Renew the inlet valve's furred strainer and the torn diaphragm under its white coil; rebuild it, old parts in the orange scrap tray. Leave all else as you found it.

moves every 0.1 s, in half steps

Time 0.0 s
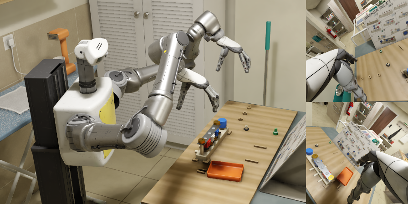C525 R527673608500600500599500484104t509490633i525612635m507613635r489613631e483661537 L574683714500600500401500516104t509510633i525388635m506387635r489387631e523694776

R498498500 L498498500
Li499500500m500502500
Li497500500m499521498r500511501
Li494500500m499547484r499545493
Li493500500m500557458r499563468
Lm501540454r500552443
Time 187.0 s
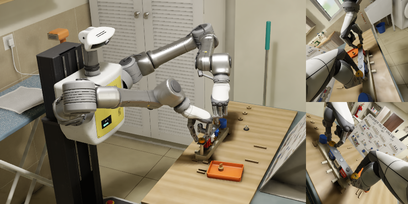C525 R533714623503600499600497495010t515531634i517566636m507548570r489545562e433645575 L551714657499600497513503599009t516468634i517433635m507453569r489455561e549661771

R497498499503416501500t501512497m500501498r500501499 L496496502497414499500t501487496
R497498499503418501500t501512497r500502499 L496496502499416498500t501487496
R497500499503418501500t501512497 L498498501499418498500t501487496
R497500499502416499500t501512496 L497498499499416498500t501487497e498482460
R496498502503414501500t501512497 L497496499499414498500t501487497
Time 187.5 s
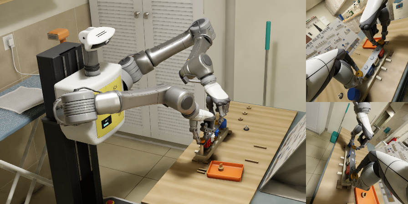C525 R533714623503600501577497563010t515532634i517566636m507549568r489547560e432652572 L551714658501600497443503582009t516468634i517433635m507452568r489453560e547654769

R496498502503414501500t501512497 L497496499499414498500t501487497
R496498502502414504500t500512497e574558505 L497496499501414497500t501487496e490468417
R496498502502414504500t500512497 L497496499501414497500t501486496
R496498502502414504500t500511497e586542528 L497498499502414499500t501486496
R496498502501414502500t500511497 L497498499502414499500t501486496i502512496
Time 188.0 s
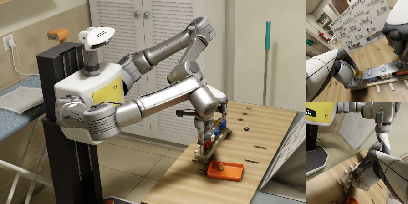C525 R532714623501600504505496600010t516532634i517567636m507549568r489547560e449666573 L551714658503600498401503512010t515469634i517434635m507452568r489453560e544647750

R496498502499416503500t500511497 L496496500502418499500t501485496e474476406
R496498502499428503500t500511497 L496496500504428498500t501485496
R496498502499444503500t500511497 L497496499504442498500t501486496
R496498500499462503500t500511497e544506531 L497496497502460499500t501486496
R497498499499478503500t500512497 L496498500502478499500t501486496
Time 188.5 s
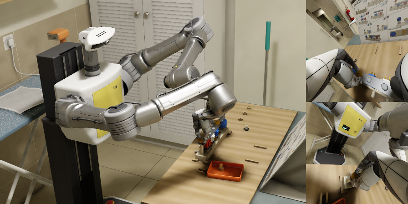C525 R532714623499600504457496590010t515532634i517567636m507549568r489547560e464670581 L551714658503600501407503464010t515468634i517434635m507452568r489453560e539643734

R498498501498490501500t500512497 L496498500502490499500t501486496
Rt500512497 Lt501486496i502513496
Rt500512497 Lt500490498i501509498
Rt500512497 Lt500490497i501510497
Rt500507498i501490497 L497496499499502498500t500494498i501507498
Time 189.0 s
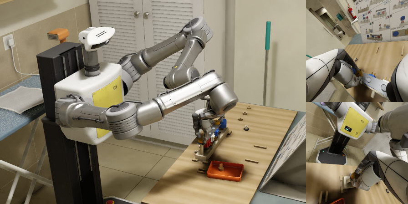C525 R532714623499600504453496588010t515532634i517567636m507549568r489547560e465670582 L551714658503600502408504460010t516468634i516433635m507452568r489453560e539643732

R497498499500506500500t500501500i500498500 L497496499499506498500t500499500i500502500
R497496499500520500500t500499500i500501500 L498496501500518500500t500501500i500500499
R496496502500542500500 L498496501500540500500i500500499
R496496502500568500500t500499500i500500499e445488463 L498496501500566500500t500501500
R498496501500592500500t500499500 L499496503498592501500t500501500i501500500e529522590
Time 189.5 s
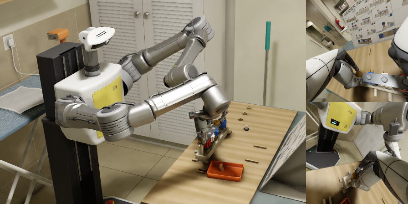C525 R532714623499600503486497599013t515530634i516570636m507549568r489547560e458669578 L551713657504600501400504494013t515470634i516431635m507452568r489453560e541644739

R499494503500610500500t499496500i500503500 L497496503498608501500t499503500i500498500
R499494503502616499500t499497500i500502500e398448466 L498496505498614501500
R499496503501614497500t500499500 L500498504498610501500i500497500m500501503r500501503
R498496501500604496500i500502500m500499505r500498504 L502498504498602501500t500499500i500498500m500501506r500501505e511538591
R499496503502596495500m500499506r500499505 L502498504496594502500t500499500i500498500m499500506r500501506
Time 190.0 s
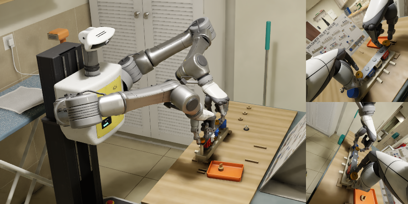C525 R533713623501600501573498569017t515528634i516573636m507548571r489546562e436655571 L550713657503600498437503578016t515472634i517427635m507453572r489454564e547653765

R497496503503590497500m500500506r500499506e459416531 L501498502496590502500m499500507r500501506
R495496504501584497500m499501504r500499506 L501498502496584502500m500500502r500502505
R496496506501582497500m499500502r500499505 L501498502498582501500m500500502r500502504
R497498503501586497500m500500502r500498504e512488512 L501498502501586502500m500500502e519546494
R499500503501592497500m500500502r500499502 L499498498501590502500e535586476
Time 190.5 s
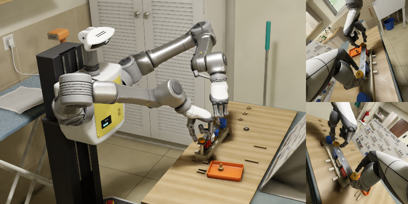C525 R532713623502600500600498499017t515528634i517574636m507548576r489544571e431640578 L551713657501600497509503600016t515472634i517426635m507453577r489457571e548659772

R499500503499600498500m500500502 L499500498499600503500m500500502
R500498504499608498500m500500502 L498500501500606504500m500500502
R498498505499614498500m500500502e584456577 L496498502502614504500m500500502
R497500503497614499500 L494498501501616502500
R496498502496604500500m500500502 L496500500501604502500
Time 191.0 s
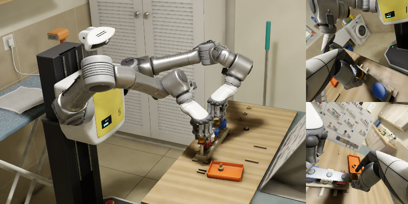C525 R533713622502600498557497418017t515528634i517574636m507548579r489543571e447633592 L551713657498600496586504550016t515472634i517426635m507453580r489457571e555677754

R496500502498588501500m500499501e572480580 L496502500503588503500e493514394
R497500503498564501500m500499501 L496500500504564500500
R495500504498542501500 L493498499504542500500e489494444
R496500502498522501500 L496498500503522501500
hold
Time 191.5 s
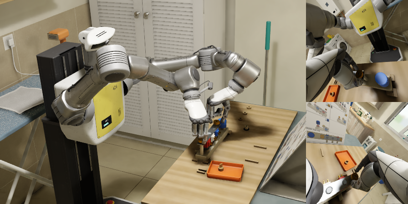C525 R532714623501600496519496402017t515527634i517574636m507547580r489543571e458629604 L551714657495600499599505510016t515472634i517426635m507453580r489457571e553678738

R498500501
hold
Ri500498499 Li500499500
Rt501503500i500495499 Lt501497500i500502500
Rt501504500i500495500 L496498502499498498500t501496500i500503500
R498498501500498500500t500499500 L496498502499496498500t501496500
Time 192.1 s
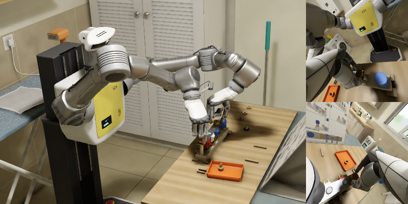C525 R532714623501600496519496402014t515529634i517570635m507547580r489543571e458629605 L550714657496600499599504511013t515470634i517427635m507453580r489457571e553678738

R498498501500496500500t500499500i500496500 L498498501500496500500t500501500i500503500
R497498499500492500500i500495500 L498500501500492500500i500503500
R497498499500488500500i500497500 L497500499500488500500i500504500
R496498502500482500500t500506499i500495498 L496498502500482500500i500501500
R497498503500474500500t501512497i501491496m500500497r500500497 L496498502500474500500t500495499i500504499
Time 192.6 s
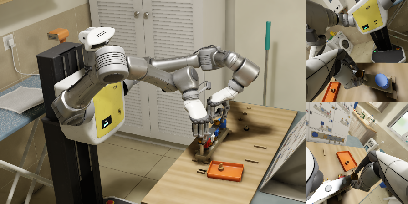C525 R532714623501600496527496404013t515528634i517567636m507547580r489543571e456630603 L550714657496600499598504520013t515471634i517430635m507453580r489457571e554678740

R498498501500460500500t501515496i502486495 L499498503500460500500t501489497i501509497m500500497r500500497
R498498501502444499500t501513497m500500496r500500497 L498498501500446500500t501486497i501511497e504492555
R498498501502432499500t501513497m500500497r500500497e450520441 L498496501500432500500t501487497i502512497m500500496r500500497
R498498501502422499500t501513497m500500497r500500497 L498496501497422499500t501488497m500500497r500500497
R498498501501416497500t500513497m500500497r500500497 L498496501497416499500t501487496i502512496m500500497r500500497e492468582
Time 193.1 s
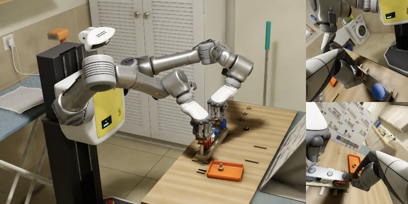C525 R533714623502600497571497429010t515531634i517566635m507547575r489544566e446633591 L551714657497600499576503565009t516468634i518433635m507453575r489457567e554675756

R498498501501414497500t500512497m500500497r500501497 L498496501497414499500t501487496i501512496m500500497r500500497
R496498500502414499500t500512497m500500497r500501497e441536445 L498496501497414499500t501487496m500500497r500499497
R496498502502414499500t500512497m500500497r500501497 L496496502497414499500t501486497m500500497r500499497
R498498501502414499500t500512497m500500497r500501498 L496496502497414499500t501486497m500500497r500499497
R497498499502414499500t500512497m500500497e471514480 L498496501497416499500t501486497m500500497r500499498
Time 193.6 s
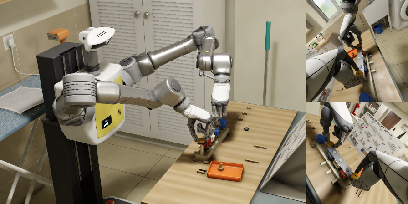C525 R533714623503600498599497490010t515531634i517566635m507547571r489545562e432641578 L551714657499600498517502598009t516468634i517433635m507453571r489456563e550662771

R497498499502416499500t500512497m500501498r500502499 L498496501497418499500t501486496m500499498
R499498498502420499500t500511497i502487496m500501498e504536479 L496496502497420499500t501486496m500499498r500498499
R499498498503422501500t500511497i502486496 L497498499497420499500t501486496m500499499
R497498499503418501500t500511497 L497498499499418498500t501487496m500499499
R496498502503414501500t500511497 L497496499499414498500t501487496
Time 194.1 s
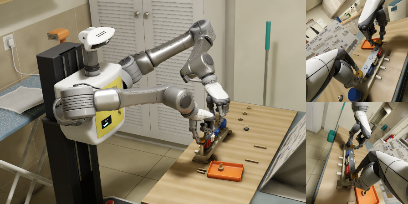C525 R533714623503600501576497565010t516532634i517567635m507548567r489547560e433651572 L551714658501600497441503581009t516467634i517433635m507452568r489453560e548656769

R496498502503414501500t500511497 L497496499501414497500t501487496e494472426
R496498502503414501500t500510497 L497496499501414497500t501487496
R496498502502414504500t499510497 L497496499501414497500t501486496
R496498502502412504500t499510497e589544529 L497496499501414497500t501486496e482470403
R496498502501414502500t499510498 L499496498504414498500t501486496
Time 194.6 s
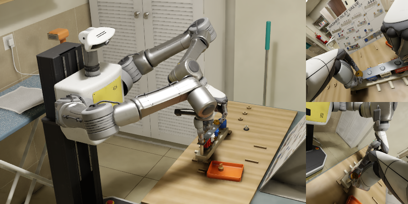C525 R533714623501600504510496599009t516532633i516567636m507548567r489547560e449665573 L551714658503600498402503518010t516468634i517433635m507451568r489453560e545649750

R496498502501420502500t499510498i503485495 L497496499504418498500t501486496
R496498502499430503500t499510497e574520544 L497496497504430498500t501486496
R496498502499446503500t499510497 L497496499502446499500t501486496e480488439
R496498502498464501500t499510497 L497496499502464499500t500486496e481484456
R496498500498480501500t499511497 L497496499502478499500t500486496
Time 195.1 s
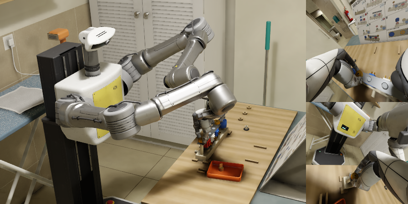C525 R532714624499600504457495590010t515531634i517566635m507548567r489547560e464670581 L551714658503600500407503464010t516468634i517433635m507451568r489453560e540644734

R497498499498490501500t499511497 Lt500486496
Rt499511497 Lt500486496
Rt499511497 Lt500486496
Rt499511497 Lt500486496
R496498500500504500500t500506499i501492498 Lt500492498i501506498
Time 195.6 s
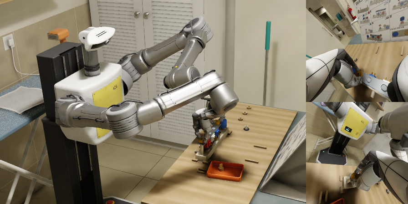C525 R532714623498600504452496588010t515531634i517566635m507548567r489547560e465670582 L551714658503600501408503460010t516468634i517433635m507451568r489453560e539643732

R497498499500508500500t500501500i500499500 L497498499500506500500t500499500i500501500
R497498499498522501500t500499500i500501500 L497496499500520500500t500501500i500499500
R498498501498546501500 L498496501500544500500e510504537
R498496501499572498500t500499500i500500499e442484462 L498496501500570500500t500501500i500500499
R498494501499596498500t500499500 L497496503500592500500t500501500
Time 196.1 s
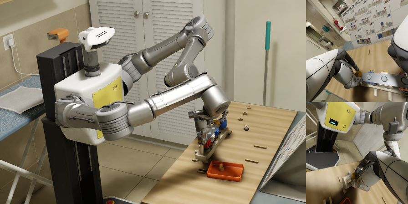C525 R532714623498600503480497598013t515530634i517569636m507548567r489547560e458668578 L551714657503600501401503488013t515470634i516430635m507451568r489453560e541644740

R498494501501610497500t500497500i500502500e402460456 L498496505499606498500t499502500i500499500
R499496503501616497500i500501500 L498496505497614499500i500498500
R499494503501612497500t500499500e408436484 L500496504498612501500m500500502r500501502e519544609
R499496503501604497500t500501500 L500496504498604501500t500501500i500498501m500501506r500502505
R498496501502596495500m500500501r500499501e443420519 L501496502496594502500i500498501m500501506r500503507
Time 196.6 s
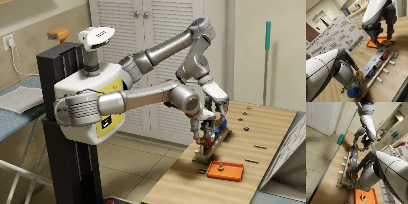C525 R533713623501600501574499568016t515528634i517571636m507548567r489547560e436654572 L550713657503600498439503579016t515472634i516427635m507452572r489455564e546653765

R498496501502588495500i500502500m500499505r500498504e461414535 L501498502496588502500m500500505r500502507
R497496503502584495500m500498508r500497507 L501498502496584502500m499499504r500501505
R496498506501584497500t500499500i499502500m500498508r500498507e495468518 L501498502499584503500m499499504r500500503
R496498506501588497500m499500507r500499506e515506500 L502498499499586503500m500500502r500500502e521550493
R497498503500594496500 L499498498499592503500m500500502e536588473
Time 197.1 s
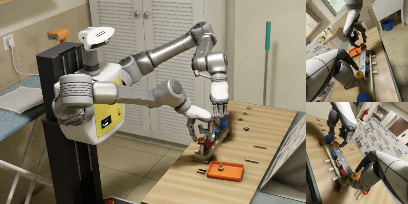C525 R532713622502600500600498497016t515528634i516574636m507546578r489543570e431641577 L551713657500600497510503599017t515472634i517427636m507452577r489457571e548659772

R499500503500600496500m500500502r500500502 L498500501499600503500m500500502
R500498504499608498500m500500502r500500501 L497500503501608502500m500500502
R498498505500612500500r500500501e588458577 L496498502501614502500
R498498505498614501500m500501501 L496500500501616502500m500501501
R497500503497602499500 L495500498501604502500m500501501
